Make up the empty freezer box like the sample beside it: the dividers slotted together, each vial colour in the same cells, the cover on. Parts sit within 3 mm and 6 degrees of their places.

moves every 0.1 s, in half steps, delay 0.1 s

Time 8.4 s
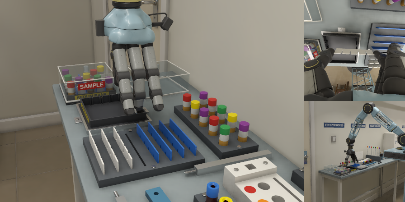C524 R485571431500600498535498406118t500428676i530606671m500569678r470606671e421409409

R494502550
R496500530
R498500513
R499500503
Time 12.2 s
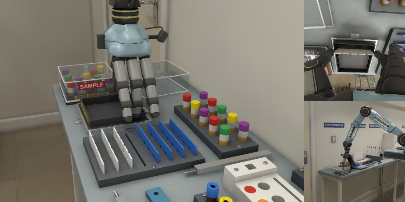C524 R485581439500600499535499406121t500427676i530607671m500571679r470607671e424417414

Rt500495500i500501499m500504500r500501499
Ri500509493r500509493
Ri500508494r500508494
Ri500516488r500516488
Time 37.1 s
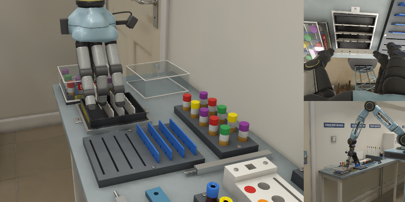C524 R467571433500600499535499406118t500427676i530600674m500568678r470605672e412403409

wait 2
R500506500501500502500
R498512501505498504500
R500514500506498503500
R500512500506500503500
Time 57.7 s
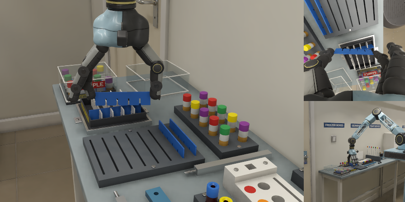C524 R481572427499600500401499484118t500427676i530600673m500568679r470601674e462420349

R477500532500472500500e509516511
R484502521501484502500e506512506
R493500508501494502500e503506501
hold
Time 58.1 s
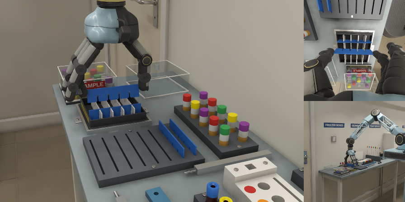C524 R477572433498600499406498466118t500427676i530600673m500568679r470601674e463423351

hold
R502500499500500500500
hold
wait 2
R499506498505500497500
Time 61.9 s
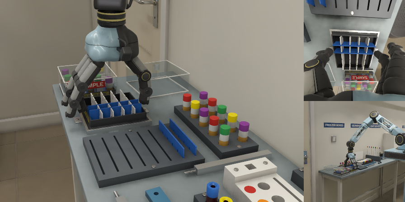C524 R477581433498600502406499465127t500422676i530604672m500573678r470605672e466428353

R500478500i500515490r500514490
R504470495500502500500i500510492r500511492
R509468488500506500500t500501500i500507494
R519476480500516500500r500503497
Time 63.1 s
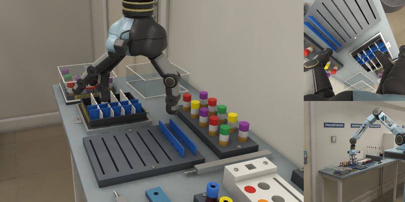C524 R493573416499600502411498545130t500422676i530625657m500576678r470622659e461418344

R537500460497562499500
R539500459497562499500
R539498459498560501500
R541500458498554501500
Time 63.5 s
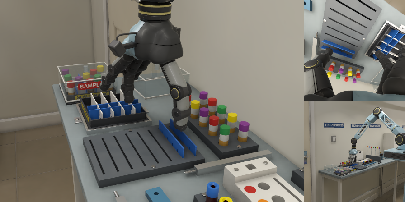C524 R502573407499600501442498581130t500422676i530625657m500576678r470622659e459416344

R537504460500546500500
R525512472499530498500
R519520480499516498500
R510530490500506500500
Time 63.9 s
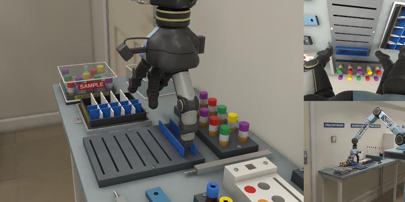C524 R508576400500600501464499593130t500422676i530625657m500576678r470622659e460417344

R503536494500502500500
R501530497
R500522500
R500510500
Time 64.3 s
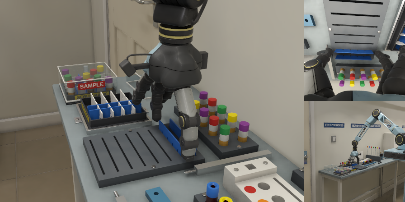C524 R509582399499600501465498594130t500422676i530625657m500576678r470622659e462421345

R500502500
hold
R500500500
hold
hold
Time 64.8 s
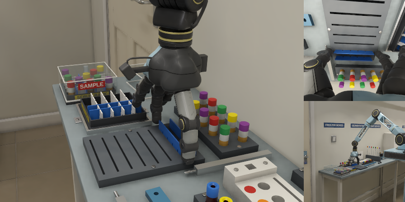C524 R509583399500600501465499594130t500422676i530625657m500576678r470622659e463422345

hold
Rt500504500m500498500r500503497
Rt500505500m500494500
Rm500491500
Rt500503500m500496500r500503497
Rt500502500m500496500
Rt500500501i500499501r500503497
Rt500503501i500496504m500492501r500499500
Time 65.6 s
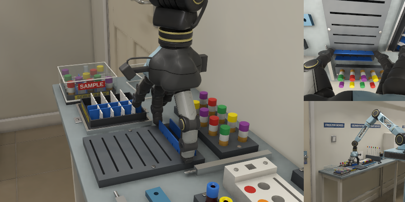C524 R509583399500600501465499594120t500426676i530625657m500569678r470621661e463422345

Ri500493506m500493501r500496503
Rt500506501i500492506m500492501r500495504
Ri500492506r500497502
Rt500506501i500492506r500499501
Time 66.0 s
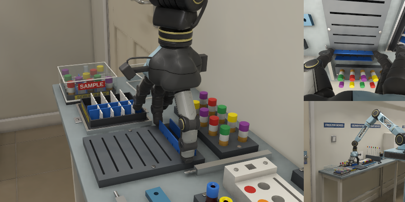C524 R509583399500600501465499594118t500426676i530616663m500568678r470612668e463422345

Ri500492505
Ri500492505r500501499
hold
R502496499i500493505
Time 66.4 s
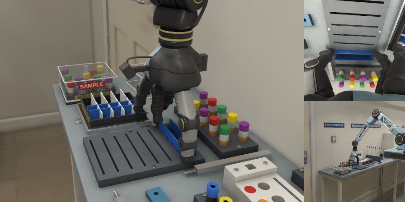C524 R509582400499600502465498594118t500427676i530612666m500568678r470609670e463422345

R502486499
R500470500i500493504
R499456498i500493504r500504497
R497454502498498501500
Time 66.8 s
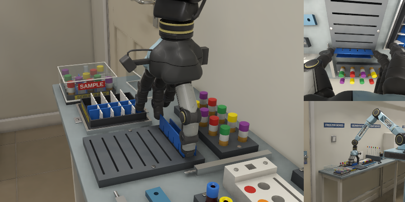C524 R509576399500600501465498594118t500427676i530603672m500568678r470606671e460418344

R493462508498496501500e487480489
R483476519500488500500
R474490531500476500500
R465498543500460500500
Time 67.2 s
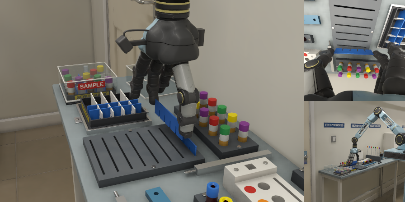C524 R506571403500600501456499590118t500427676i530600674m500568678r470606672e458414343

R458500552500448500500
R455500551501440502500
R456502548501438502500
R460502546500438500500
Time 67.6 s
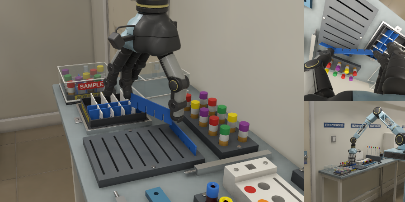C524 R496571414499600501422499562118t500427676i530600674m500568678r470606672e459416346

R461502548500436500500
R460500546501436502500
R461502545501438502500
R459502549502438499500
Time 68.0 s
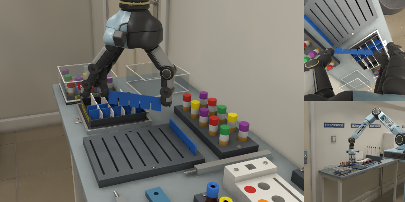C524 R489571423498600500403498524118t500427676i530600674m500568678r470606672e460418348

R454502552500438500500
R455500551500444500500e512520516
R462500547501454502500e510520517
R467500540501466502500e506514519
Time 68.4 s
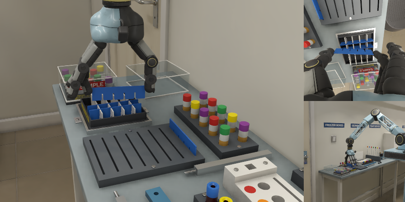C524 R478572435498600499403498475118t500427676i530600674m500568678r470606672e463423353

R475500528500478500500
R486500512500490500500
hold
R500500500
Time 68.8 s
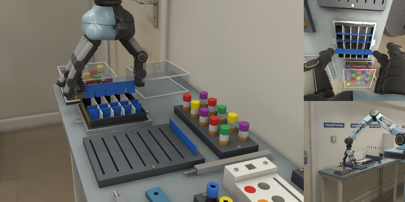C524 R475571439498600499406498465118t500427676i530600674m500568678r470606672e463424355

hold
hold
R500500500
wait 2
R500506500502498496500
R501510502506498494500
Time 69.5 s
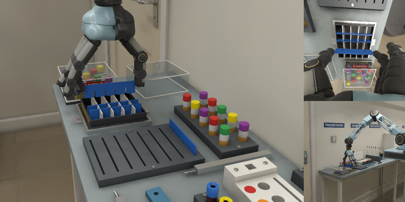C524 R475572439499600500406499465118t500427676i530600674m500568678r470606672e463424355

R498512501505500493500
R499512498503500494500
R498512501502500496500
R500512500501500497500
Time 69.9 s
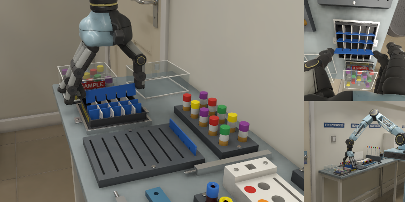C524 R475575440503600503407504465118t500427676i530600674m500568678r470606672e462423357

R499510498
R497508499
R495504499
R494502497
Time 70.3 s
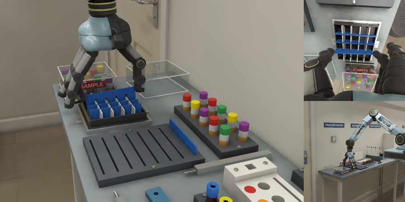C524 R474577439504600503407505465118t500427676i530600674m500568678r470606672e462423359

R496502498499500503500
R500504500498500508500
R503506501498500508500
R505506501499500505500
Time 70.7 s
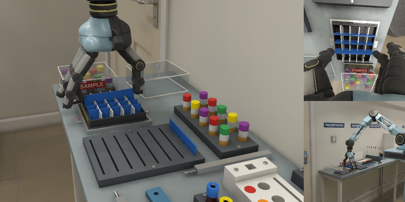C524 R474578439501600502406501465118t500427676i530600674m500568678r470606672e463425358

R504508502498500504500
R504510500
R502512499
R500510500
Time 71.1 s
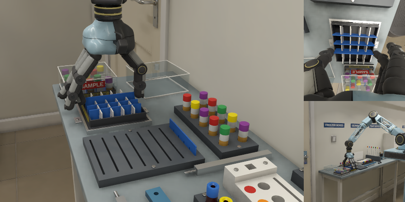C524 R474580439498600501406499465118t500427676i530600674m500568678r470606672e465428358

R500508500
hold
R500502500
hold
hold
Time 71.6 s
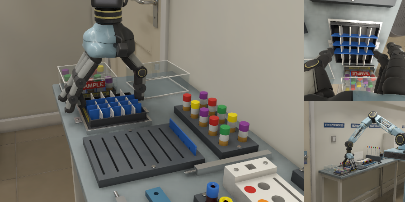C524 R474581439499600501406499465118t500427676i530600674m500568678r470606672e466429358

hold
Rt500502500m500496500r500503498
R500498500t500501500m500500501r500501500
Rt500499500m500501500
Rt500499500
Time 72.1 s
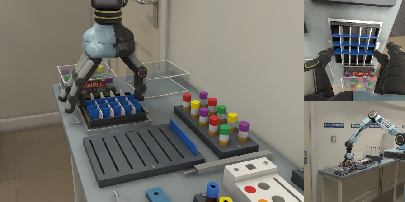C524 R474581439499600501406499465119t500427676i530600674m500570679r470606672e466429358

Rm500501500r500499500
Rt500499500i500502499r500499501
Rt500495500i500503498m500505500
Ri500513492m500505500r500511493
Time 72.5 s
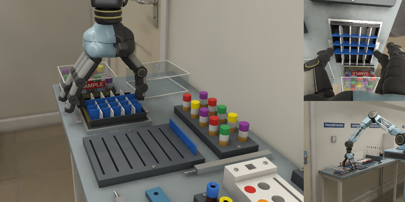C524 R474581439499600501406499465122t500425676i530601674m500571679r470606672e466429358

R500494500t500497500i500516490
R500484500i500515490r500515488
R502472496500502500500i500512491r500510492
R507466492500504500500i500509493r500509493
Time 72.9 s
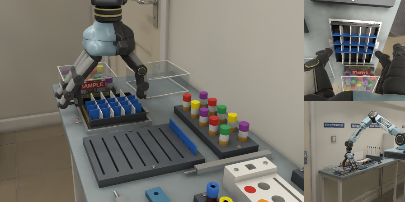C524 R474578439499600501406499465131t500421676i530617663m500575679r470616665e465427357

R516472484500510500500m500501499r500509492
R529482474500522500500t500501500r500505496
R539492464501538502500r500503497e499494470
R549498453500550500500e500494468
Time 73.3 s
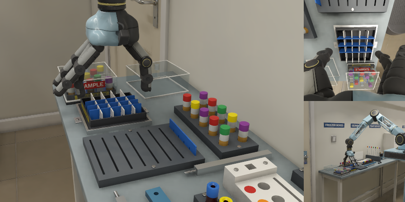C524 R479573435499600501403499477131t500421676i530624657m500576678r470624657e463423352

R552500450500558500500r500501499e496490477
R551500452498562501500r500504497e493486483
R546500455498562501500i500500499e493488488
R544500456500562500500r500502498e494488490
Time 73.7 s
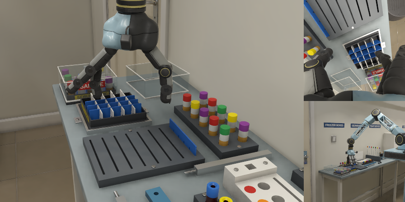C524 R489573426499600501401498516131t500422676i530624657m500576678r470623659e463422348

R546498455499564498500i500501499e493488492
R547498457497564499500i500505496e494490494
R549500456498562501500i500505496e497494495
R551500452500562500500e498494492
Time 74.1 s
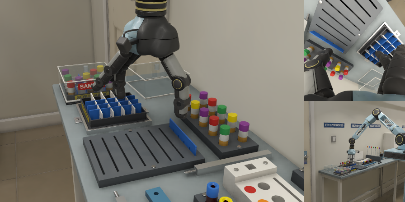C524 R500573415499600501424498565131t500422676i530624658m500576678r470625657e461419346

R550502451500558500500
R548502454499550498500
R541506463499536498500
R528514472500522500500
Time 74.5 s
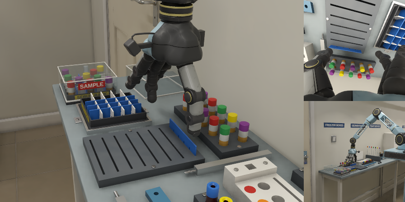C524 R511574405500600502458498591131t500422676i530624658m500576678r470625657e462419344

R517526481498512501500
R507536492
R503534501
R500528500
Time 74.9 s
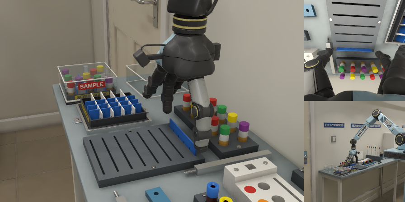C524 R515580402499600501465499594131t500422676i530624658m500576678r470625657e465424344

R502516499
hold
hold
hold
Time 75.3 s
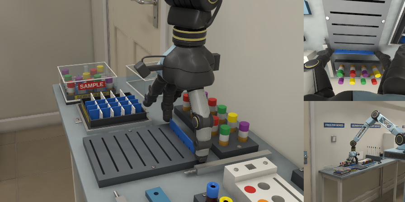C524 R515583402499600501465499594131t500422676i530624658m500576678r470625657e465425345

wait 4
Rt500503500i500501499m500495501
R497500499t500505500m500494500
hold
Rt500503500m500495500
Rt500502500m500496500
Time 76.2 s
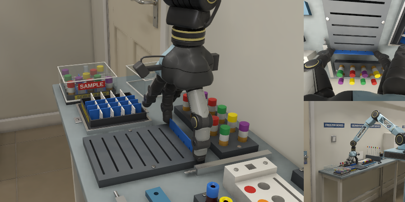C524 R515583402499600501465499594122t500425676i530623659m500571678r470625657e465425345

R502498499t500498500m500499500
R500488500t500501501i500501499m500495501r500498502
R500476500t500504501i500497503m500492501r500493506
R500460500t500504501i500493505m500492501
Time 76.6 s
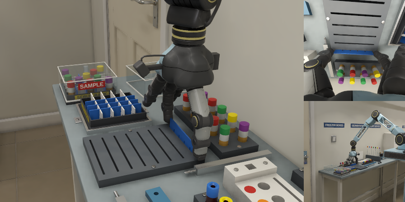C524 R515582402499600501465499594121t500425676i530623659m500569678r470625657e465424345

R498452501t500506501i500492506m500491501r500493506
R494458506500498500500t500506500i500492506r500492506
R487470514500492500500i500492505r500492506
R473486529500480500500i500492505
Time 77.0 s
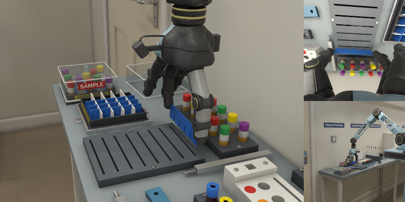C524 R514573402500600501464499593118t500426676i530614665m500567678r470617664e461419343

R461494541500468500500i500493504r500494504
R451500551500454500500i500492504r500495503
R445502557500442500500
R444502555501438502500i500495503r500496502e505510509
